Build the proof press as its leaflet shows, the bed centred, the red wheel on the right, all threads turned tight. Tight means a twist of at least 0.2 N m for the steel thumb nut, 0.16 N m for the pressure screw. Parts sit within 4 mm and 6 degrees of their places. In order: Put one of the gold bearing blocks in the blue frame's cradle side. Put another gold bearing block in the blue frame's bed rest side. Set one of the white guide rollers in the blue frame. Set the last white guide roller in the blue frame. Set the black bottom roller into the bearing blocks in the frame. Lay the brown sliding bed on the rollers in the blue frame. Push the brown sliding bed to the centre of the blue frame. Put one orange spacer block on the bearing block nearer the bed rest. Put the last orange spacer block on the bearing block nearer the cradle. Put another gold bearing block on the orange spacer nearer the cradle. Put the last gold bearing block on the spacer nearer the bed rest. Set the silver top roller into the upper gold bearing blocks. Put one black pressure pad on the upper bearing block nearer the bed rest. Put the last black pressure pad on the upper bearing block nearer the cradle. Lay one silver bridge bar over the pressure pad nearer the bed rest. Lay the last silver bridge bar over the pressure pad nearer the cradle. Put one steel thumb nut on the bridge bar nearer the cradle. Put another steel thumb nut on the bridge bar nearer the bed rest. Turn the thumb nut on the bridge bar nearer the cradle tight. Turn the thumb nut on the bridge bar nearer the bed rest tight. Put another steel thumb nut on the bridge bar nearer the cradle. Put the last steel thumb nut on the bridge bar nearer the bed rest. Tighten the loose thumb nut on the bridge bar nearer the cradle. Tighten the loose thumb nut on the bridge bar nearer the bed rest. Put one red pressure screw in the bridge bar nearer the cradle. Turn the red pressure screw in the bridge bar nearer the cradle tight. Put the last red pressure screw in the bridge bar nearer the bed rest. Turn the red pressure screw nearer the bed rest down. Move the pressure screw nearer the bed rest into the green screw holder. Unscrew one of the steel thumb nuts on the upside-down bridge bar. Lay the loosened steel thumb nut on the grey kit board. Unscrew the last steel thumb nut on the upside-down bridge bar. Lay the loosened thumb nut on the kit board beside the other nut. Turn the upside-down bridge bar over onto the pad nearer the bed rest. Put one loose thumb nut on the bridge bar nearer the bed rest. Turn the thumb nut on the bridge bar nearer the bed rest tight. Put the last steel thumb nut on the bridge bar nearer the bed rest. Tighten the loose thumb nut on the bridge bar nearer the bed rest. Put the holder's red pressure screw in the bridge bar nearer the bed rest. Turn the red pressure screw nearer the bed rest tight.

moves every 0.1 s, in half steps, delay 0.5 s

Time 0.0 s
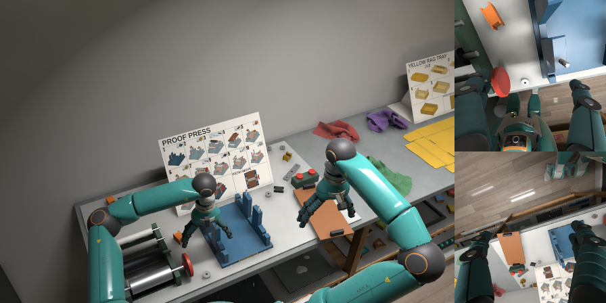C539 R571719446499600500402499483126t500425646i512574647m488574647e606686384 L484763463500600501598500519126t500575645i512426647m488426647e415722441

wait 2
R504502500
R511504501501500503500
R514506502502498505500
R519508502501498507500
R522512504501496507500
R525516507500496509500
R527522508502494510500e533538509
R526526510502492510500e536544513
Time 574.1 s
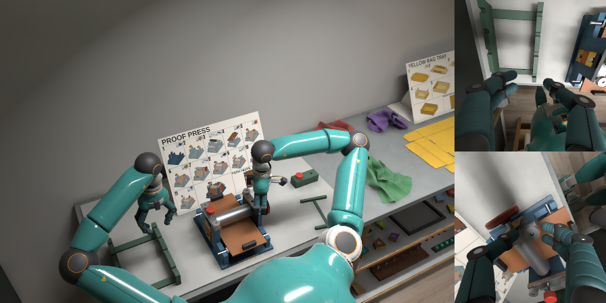C539 R528753492500600500501500400036t500473645i512526646m488527647e602701505 L448740457500600499589501545042t500530645i512471647m488471647e413708397

R564530590501442498500
R562532589501442498500
R562532589500442500500
R561530591502442501500
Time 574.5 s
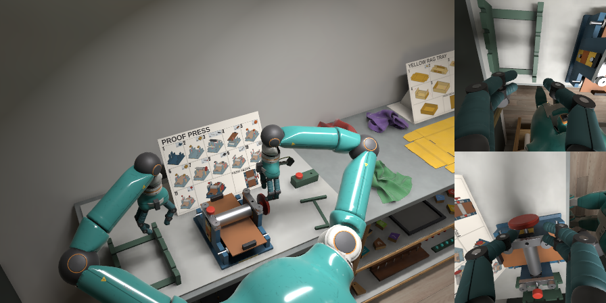C539 R539751507500600500542500409041t500470645i512529646m488528647e613706504 L448740457500600499589501545042t500530645i512471647m488471647e413708397

R562530589503442499500
R560532588501444498500
R560532588500444500500
R557532585502446501500
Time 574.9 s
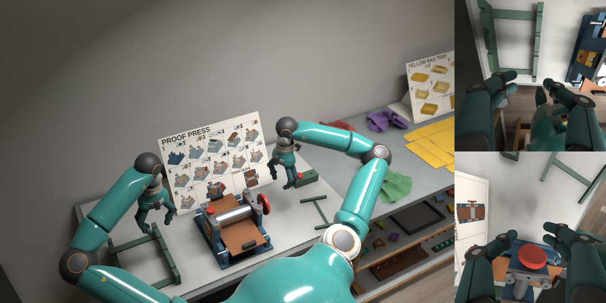C539 R551757525500600499573499432042t500470645i512529646m488529647e620711502 L448740457500600499589501545042t500530645i512471647m488471647e413708397

R542536562503460499500
R523536535503476499500
R509522513502488501500
R503508504
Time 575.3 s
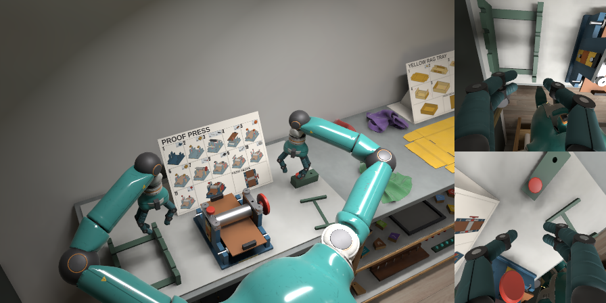C539 R567765547500600499596500473042t500470645i512529646m488529647e625717501 L448740457500600499589501545042t500530645i512471647m488471647e413708397

hold
R498500499
hold
hold
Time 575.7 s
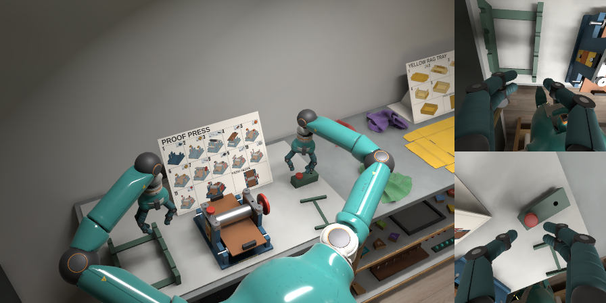C539 R574771557500600500600500493042t500470645i512529646m488529647e624719502 L448740457500600499589501545042t500530645i512471647m488471647e413708397

R500516509e495496502
R501532516498500499500t500503500i500496500m500495499
R499536511t500511500i500488500m500487499
R498534504t500511500m500488500
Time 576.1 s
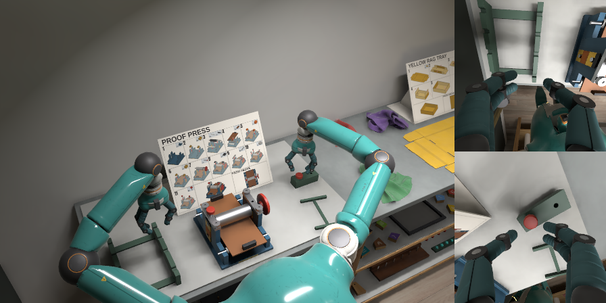C539 R574772557500600500600500494042t500470645i512529646m488529647e625719502 L448740457500600499589501545042t500530645i512471647m488471647e413708397

R500520500t500511500i500489500m500490500
Rt500504499i500496499m500497499
Rt500504498m500496498
Rt500508497i500494498m500492497
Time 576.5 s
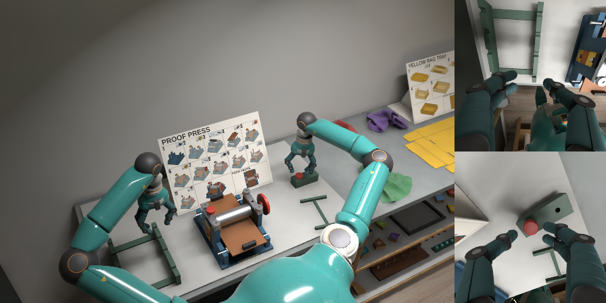C539 R574776559500600499600500494038t500472645i512527646m488526647e623719503 L448740457500600499589501545042t500530645i512471647m488471647e413708397

Rt500509497m500491498
Ri500493498
R500494500t500510497i500493498m500490497
R500466500t500511497
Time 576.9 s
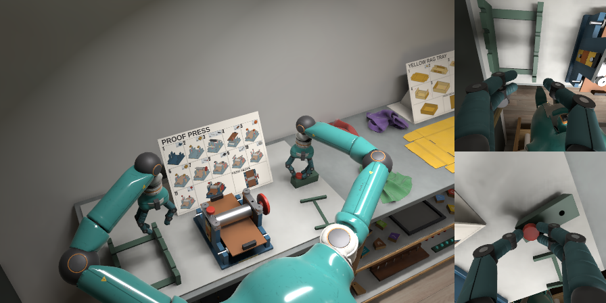C539 R574780559500600499600500494021t500480645i512518647m488519647e623720503 L448740457500600499589501545042t500530645i512471647m488471647e413708397

R498436499500496500500t500512496i500492497
R494426493501470498500m500489496
R488430483501442498500t500507497i500494498m500493498
R476442471500428500500t500505499i500495499m500495499
R468456465500430500500t500495503i500504502m500505502
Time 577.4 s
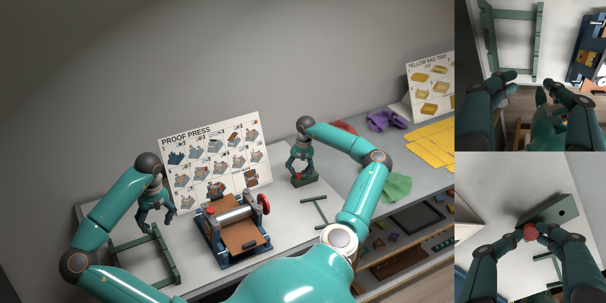C539 R574779559500600499600500494020t500481645i512517646m488518647e623720503 L448740457500600499589501545042t500530645i512471647m488471647e413708397

R480476477500458500500t500491505i500506504m500508504
R494492493498486499500
hold
R500502500i500501500
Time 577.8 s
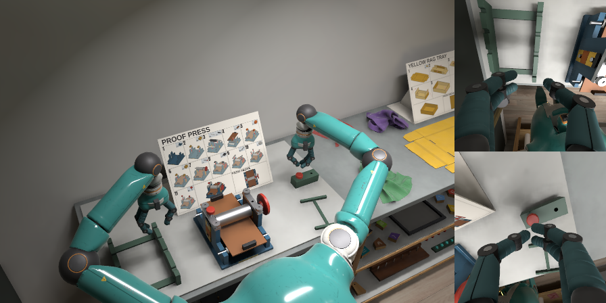C539 R572765557501600500599499517000t500492641i512509644m488508643e622717503 L448740457500600499589501545042t500530645i512471647m488471647e413708397

hold
R500500500500500500500t500498500i500502500m500502500
R507516508500496500500t500490500i500511500m500510500
R515536516500492500500t500485500i500515500m500515500
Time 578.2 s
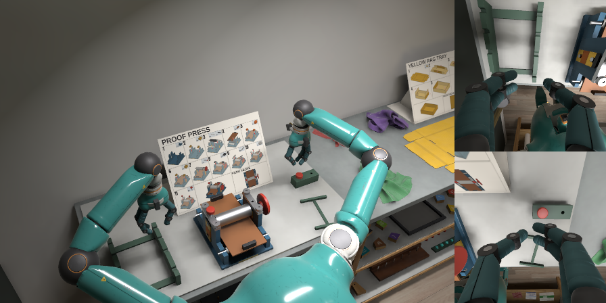C539 R568758552501600500587500548009t500486645i512513647m488513646e621716503 L448740457500600499589501545042t500530645i512471647m488471647e413708397

R519546520500490500500
R519548520501488503500
R518546517501490503500
R514544513500492500500
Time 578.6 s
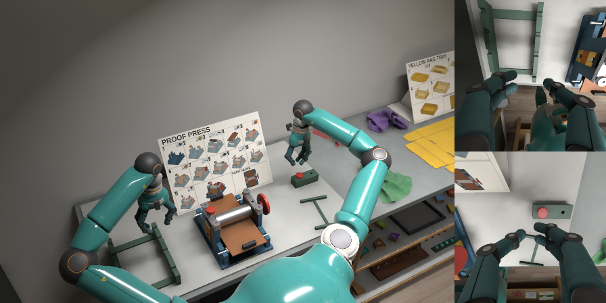C539 R568759552501600500587500549014t500484646i512514647m488515647e621716503 L448740457500600499589501545042t500530645i512471647m488471647e413708397

R507542508
R503540504500498500500
R502534501
R500530500
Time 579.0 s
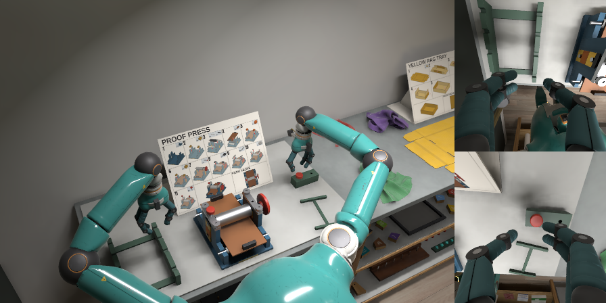C539 R572769557500600500583500556041t500470646i512528647m488529647e623718503 L448740457500600499589501545042t500530645i512471647m488471647e413708397

R500518500
hold
R500500500
hold
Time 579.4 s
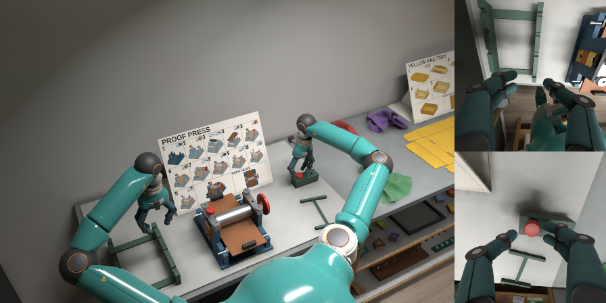C539 R574778558500600499581500558042t500470646i512529647m488529647e624721503 L448740457500600499589501545042t500530645i512471647m488471647e413708397

Rt500503500i500497500m500497500
Rt500511500i500489500m500489500
Rt500512500i500488500m500488500
Rt500512500i500488500m500488500
R499502502t500507498i500495498m500494498
Rt500516493i500488495m500489495
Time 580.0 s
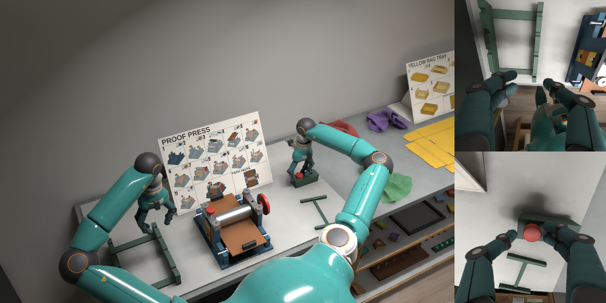C539 R574781558500600499581500558042t500470646i512529647m488529647e624721503 L448740457500600499589501545042t500530645i512471647m488471647e413708397

Rt500525487i500481491m500482492
Rt500520490i500484493m500486494
Rt500518492i500485494m500487495
Rm500486495
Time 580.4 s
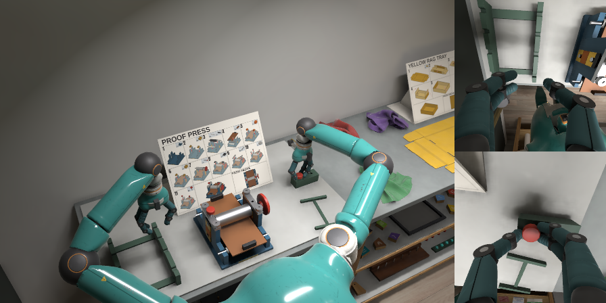C539 R574781558500600500581500558022t500480646i512519648m488519647e624721503 L448740457500600499589501545042t500530645i512471647m488471647e413708397

Ri500484494
hold
R500496500
R500468500
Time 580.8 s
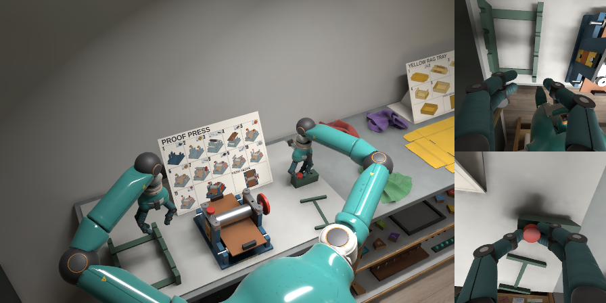C539 R574781558500600499581500558019t500482645i512519646m488518646e624721503 L448740457500600499589501545042t500530645i512471647m488471647e413708397

R499432497500498500500
R491414487500472500500
R479412475500440500500
R464424459501422498500e490476498
R450440443501416498500t500519491m500485494
R437452428500416500500t500518492m500486495
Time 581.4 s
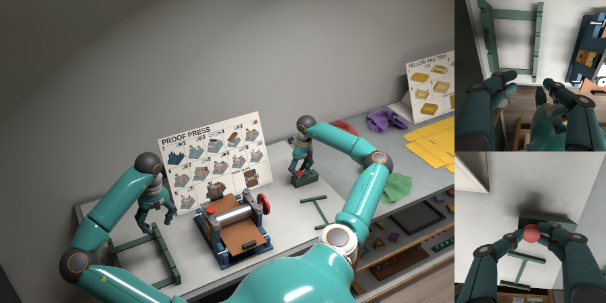C539 R574776558500600499581500558019t500482645i512519646m488518646e624721503 L448740457500600499589501545042t500530645i512471647m488471647e413708397

R429462420500416500500
R427466417498416499500t500519491i500483493m500485494
R425466416498418499500t500522489i500481492m500483493
R423466415500418500500e456478513
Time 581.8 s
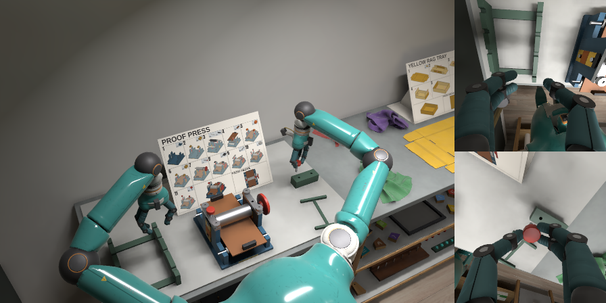C539 R566757549500600500539500592019t500482645i512519646m488518646e622716503 L448740457500600499589501545042t500530645i512471647m488471647e413708397

R426468414500416500500t500519491i500483493m500485494e450474512
R427468415498416499500t500517492i500484494m500486495
R427470417498418499500
R430480423500418500500
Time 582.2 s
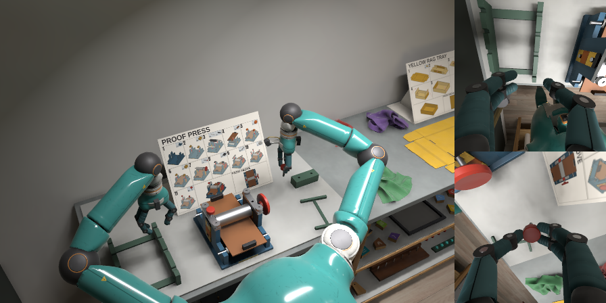C539 R552750533500600500483500599019t500482645i512519646m488518646e618714504 L448740457500600499589501545042t500530645i512471647m488471647e413708397

R436490430500418500500e438486510
R457514451498436499500e459496507
R478536476498462499500
R494534493500482500500
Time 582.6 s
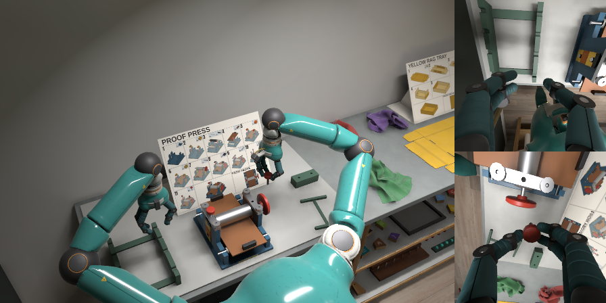C539 R533742512500600500422500563019t500482644i512519646m488518646e603708508 L448740457500600499589501545042t500530645i512471647m488471647e413708397

hold
R500500500499500502500
hold
hold
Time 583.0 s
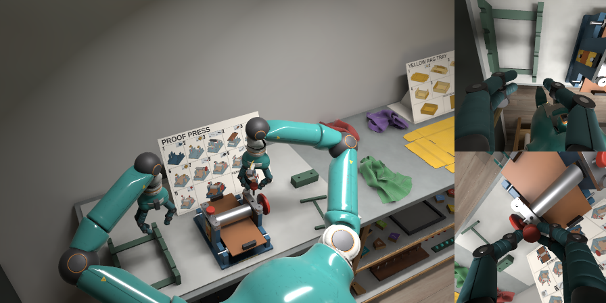C539 R523743501501600500403501522019t500482644i512519646m488518646e594706509 L447740457500600499589501545042t500530645i512471647m488471647e413708397

R501504503
R499510502
R500512500
R500510500
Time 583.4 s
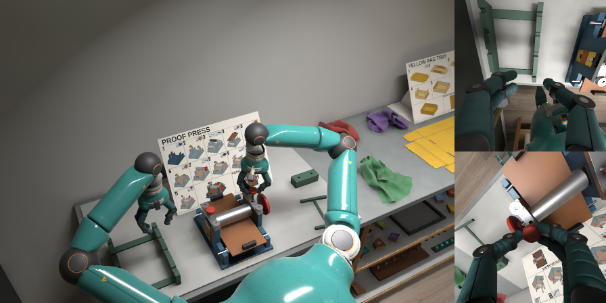C539 R523746501500600500402500517019t500482644i512519646m488518646e594708510 L448740457500600499589501545042t500530645i512471647m488471647e413708397

R499510502
R500510500
hold
hold
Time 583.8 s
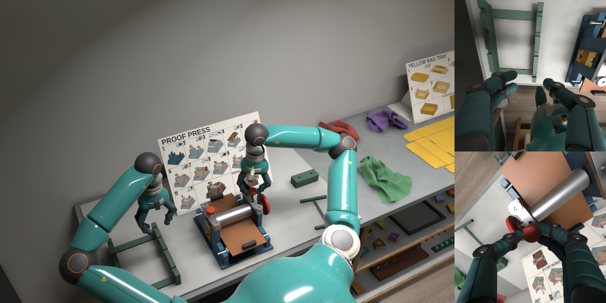C539 R523747501500600500402500518019t500482644i512519646m488518646e594709510 L448740457500600499589501545042t500530645i512471647m488471647e413708397

hold
R500504500
R500510500
R500510500
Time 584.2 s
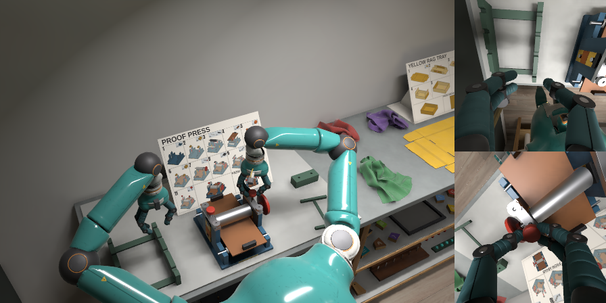C539 R523750501500600500402500518019t500482644i512519646m488518646e595710511 L448740457500600499589501545042t500530645i512471647m488471647e413708397

R500508500
Rt500520492i500484494m500486495
Rt500522490i500482493m500484494
Rt500525488i500480492m500481492
Rt500526487i500479491
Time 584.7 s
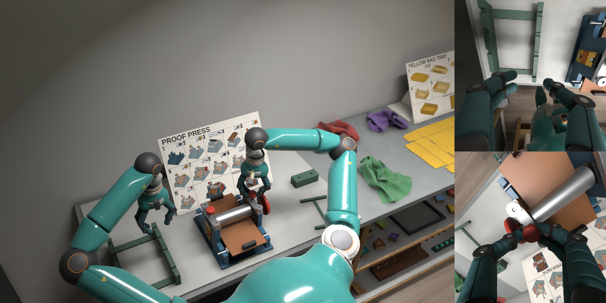C539 R523751501500600500402500518020t500482644i512518646m488518646e595710511 L448740457500600499589501545042t500530645i512471647m488471647e413708397

R497504501500508500500
R498502499500548500500m500481492
R498500499497592501500e503484493
R496500498499610502500
R496500498499614502500
R496500498499614502500e503484493
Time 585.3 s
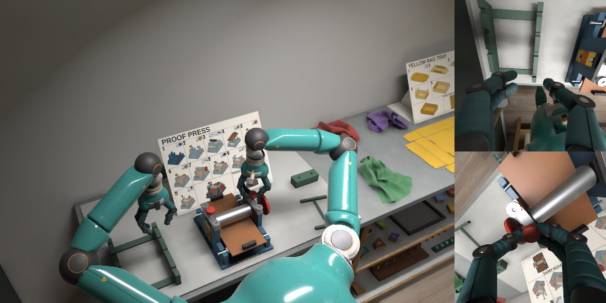C539 R523751501500600500402500518019t500482644i512518646m488517646e595710511 L448740457500600499589501545042t500530645i512471647m488471647e413708397

R496500498499614502500
R496500500501614503500
R496500500501614503500e500484491
R496500500499616502500
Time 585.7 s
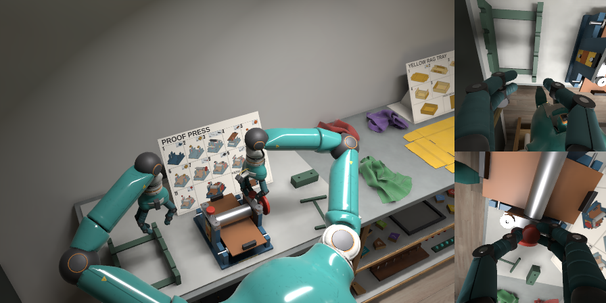C539 R523751501500600500443500582019t500482644i512518646m488517646e596708510 L448740457500600499589501545042t500530645i512471647m488471647e413708397

R495500502499616502500
R495500502500614500500e497482492
R495500502500614500500
R495500502501614503500
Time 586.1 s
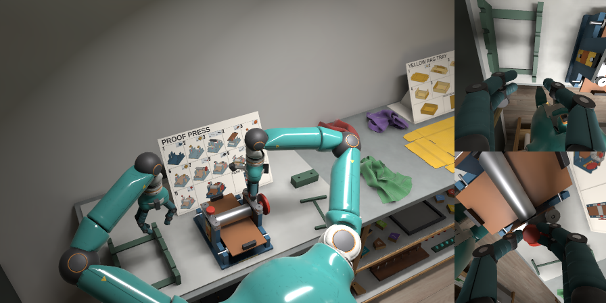C539 R523751500499600500515500599019t500482644i512518646m488517646e596705509 L448740457500600499589501545042t500530645i512471647m488471647e413708397

R496500503501614503500e502484490
R496500503501614503500
R496500503499614502500
R498500504499614502500e501484489
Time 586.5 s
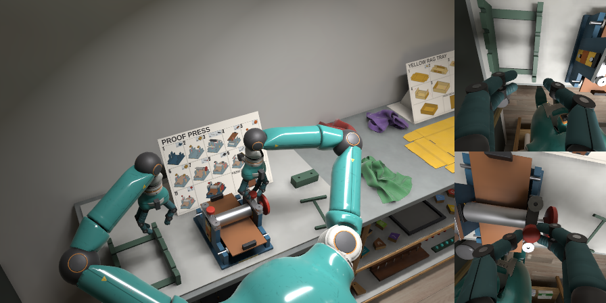C539 R522751501500600500585499552019t500482644i512518646m488517646e596702507 L448740457500600499589501545042t500530645i512471647m488471647e413708397

R498500504502614501500
R499500502502614501500e501498498
R499500502501614503500
R499500502501614503500e502502501
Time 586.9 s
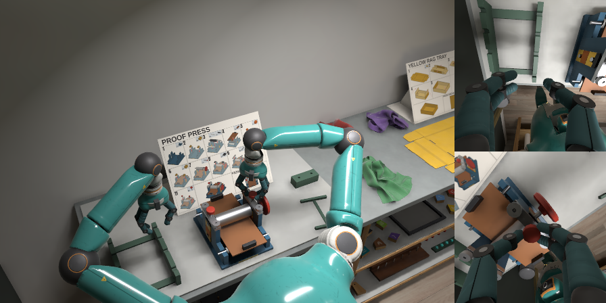C539 R522751501501600500591499458019t500482644i512518646m488518646e596698505 L448740457500600499589501545042t500530645i512471647m488471647e413708397

R500500500500614500500
R500500500500614500500
R500500500502614501500t500520492i500484494m500485495e504504502
R501502498501614503500t500507498i500494499m500495499
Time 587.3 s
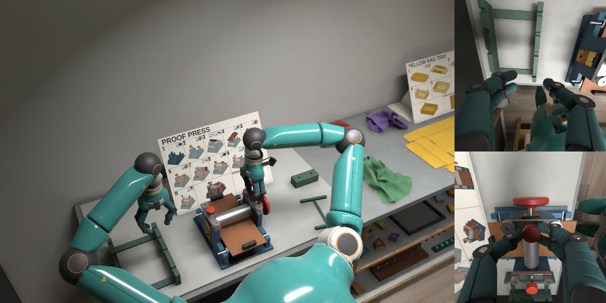C539 R522751501501600500527500404019t500482644i512518646m488518646e597697503 L448740457500600499589501545042t500530645i512471647m488471647e413708397

R501502498501606503500t500499500i500501500m500501500
R498502499500566500500t500498500i500502500m500502500
R498502499500516500500t500498500i500503500m500503500
R500500500500454500500t500497500i500504500m500504500
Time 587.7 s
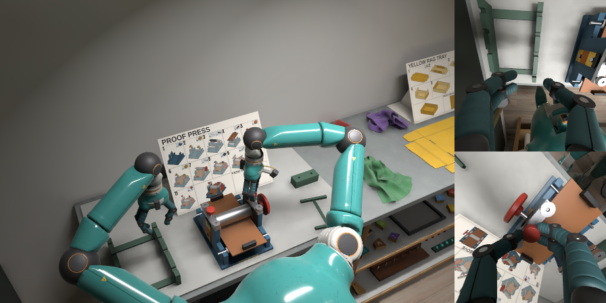C539 R523751501501600499453500412019t500482644i512518646m488517646e597696503 L448740457500600499589501545042t500530645i512471647m488471647e413708397

R499498502501406498500t500493500i500507500m500507500e497508507
R498498504501386498500t500493500m500507500
R497500501501382498500t500495500
R497500501501382498500i500503500e496514509
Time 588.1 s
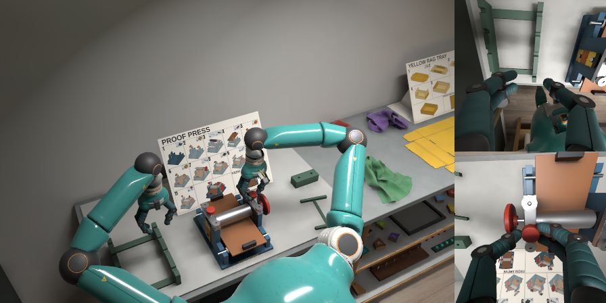C539 R523751501500600499411500454024t500478645i512520646m488519646e598696503 L448740457500600499589501545042t500530645i512471647m488471647e413708397

R497500501500382500500m500501501
R498500499499384497500i500501501
R499500497499384497500e495510506
R498500499500382500500
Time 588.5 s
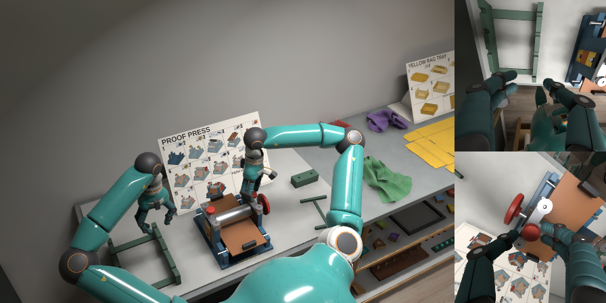C539 R523751502500600500461500408037t500472645i512526646m488526646e597698504 L448740457500600499589501545042t500530645i512471647m488471647e413708397

R498500499500382500500
R501500498501382498500e497512507
R499500497501382498500
R499500497500382500500
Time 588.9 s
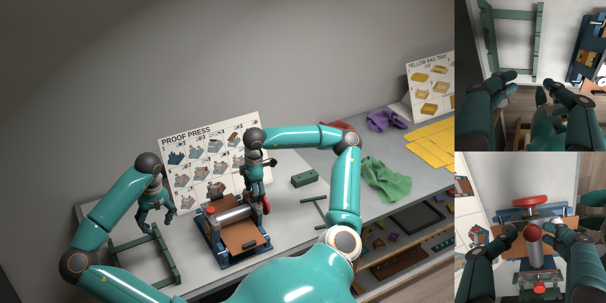C539 R522751501501600500547500412040t500471645i512528646m488528647e596702507 L448740457500600499589501545042t500530645i512471647m488471647e413708397

R501502498500382500500e499514506
R503500499501384498500
R501498498501384498500
R501500498501382498500e497514505
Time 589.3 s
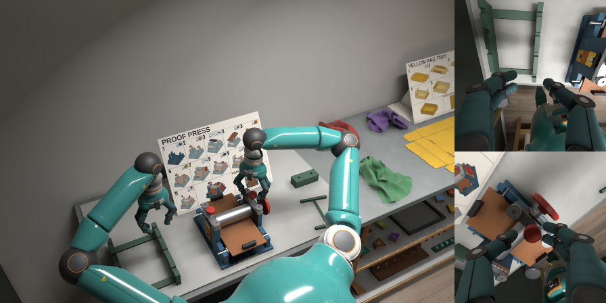C539 R522751501500600501598500482040t500471645i512528647m488528647e595704508 L448740457500600499589501545042t500530645i512471647m488471647e413708397

R503500499501382498500
R503500499498382499500
R502500501498382499500e499514506
R502500501501384498500
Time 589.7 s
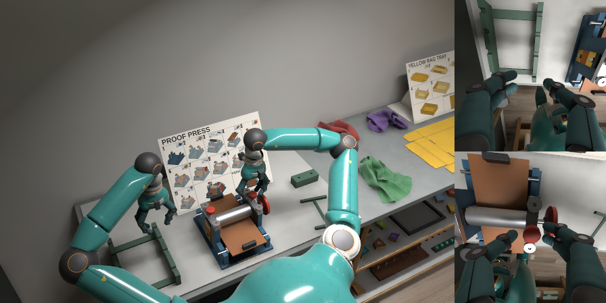C539 R522751501500600501576500565040t500471645i512528647m488528647e595707510 L448740457500600499589501545042t500530645i512471647m488471647e413708397

R502500501501384498500
R501502503501382498500e497514505
R501502503501382498500t500503501i500495500m500495500
R502502501501382498500t500511501i500487500m500488500
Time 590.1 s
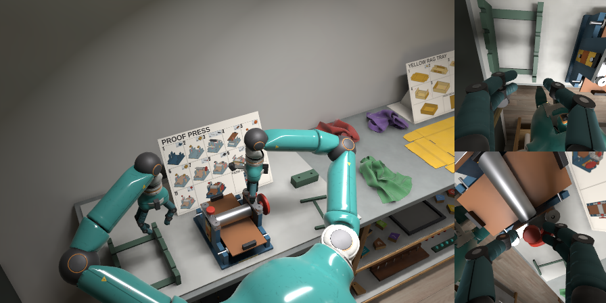C539 R522751500499600500496500600040t500471645i512528647m488528647e594711511 L448740457500600499589501545042t500530645i512471647m488471647e413708397

R501500503498390499500t500512500
R499500502498432499500t500506500i500494500m500494500e496508503
Rt500502499i500498499m500499499
Rt500510496i500492497m500494497
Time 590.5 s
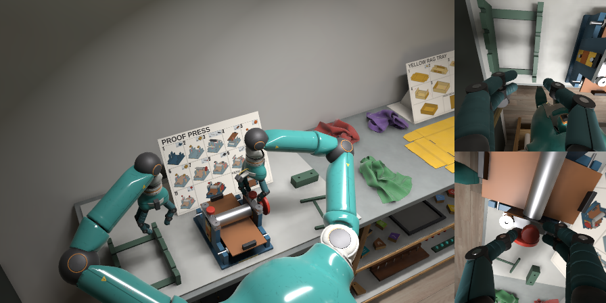C539 R523751501500600500420500560040t500471645i512528647m488527647e594714513 L448740457500600499589501545042t500530645i512471647m488471647e413708397

Rt500518492i500486494m500488495
R500500500500508500500t500521491i500484494m500485495
R500500500502548501500t500521491i500484494m500485495
R499500497502594501500t500522490i500483493m500484494
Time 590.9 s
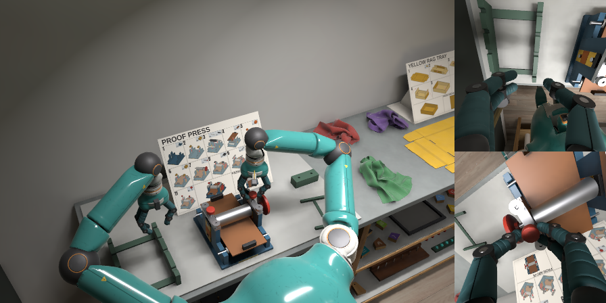C539 R523751501500600499400500500023t500479646i512519648m488518647e592718514 L448740457500600499589501545042t500530645i512471647m488471647e413708397

R499500497499614502500e508480493
R498500499499616502500
R496500498499618502500
R496500498499618502500e503482493
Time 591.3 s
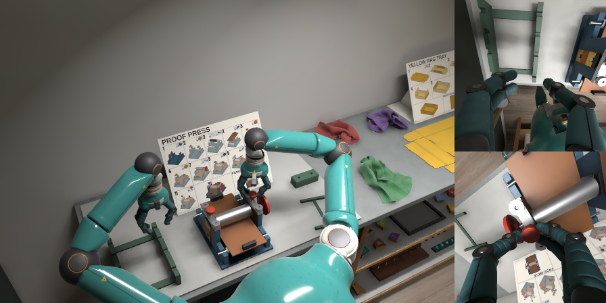C539 R523752501500600499400500507020t500480645i512518646m488517646e592718514 L448740457500600499589501545042t500530645i512471647m488471647e413708397

R496500498499618502500
R496498498499618502500
R496498500499618502500e502482492
R494500499501618503500
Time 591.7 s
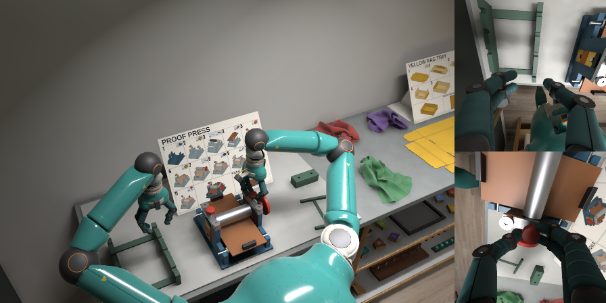C539 R523752501500600500440500580020t500481645i512517646m488517646e594714513 L448740457500600499589501545042t500530645i512471647m488471647e413708397

R494500499501618503500
R495500502499618502500e499484493
R495500502499618502500
R495498502501618503500
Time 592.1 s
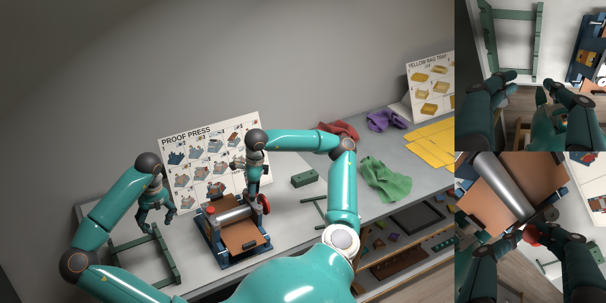C539 R523752501500600500525500597019t500481645i512517646m488517646e595711511 L448740457500600499589501545042t500530645i512471647m488471647e413708397

R496500503501616503500e502484492
R496500503499618502500
R496500503499618502500
R498500504501618503500e502482490
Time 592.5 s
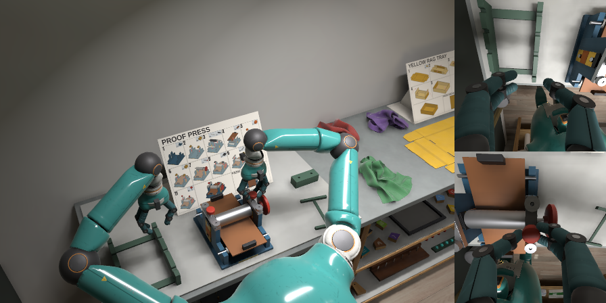C539 R522752501500600500591500541019t500481645i512518646m488517646e595707510 L448740457500600499589501545042t500530645i512471647m488471647e413708397

R498500504501618503500
R498500504501618503500
R499500502500618500500e502484490
R499500502500618500500
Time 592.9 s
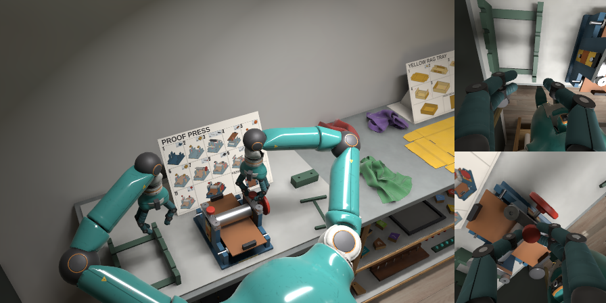C539 R522752501501600500589499455019t500481645i512518646m488517646e595704508 L448740457500600499589501545042t500530645i512471647m488471647e413708397

R500500500502618501500
R500500500501618503500t500517493i500486495m500487495
R500500500501618503500t500506498i500495499m500496499e505482489
R500500500500610500500t500499500i500501500m500501500
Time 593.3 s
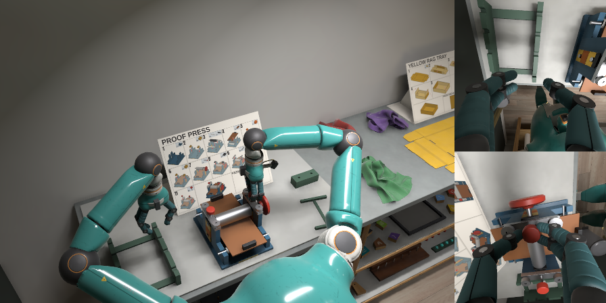C539 R523752501501600500520500402019t500481645i512518646m488517646e596701507 L448740457500600499589501545042t500530645i512471647m488471647e413708397

R500500500500568500500t500498500i500502500m500502500
R500500500500516500500t500498500i500504500m500503500
R500500500500454500500t500497500i500504500m500504500
R499498502501406498500t500492500i500508500m500508500e496508505
